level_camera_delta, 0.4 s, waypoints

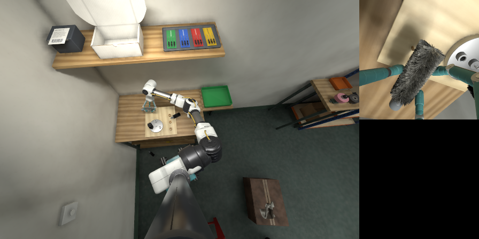R -301 1076 515, -23 92 -31, 13 -29 -95, 45, tips 0 -34 199, 23 13 199, -23 14 198. Base. Camera 1981, 0 93 36, 100 0 0

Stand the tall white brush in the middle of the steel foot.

R535467454434582476485t500515497i497491498m505488497 B500500500
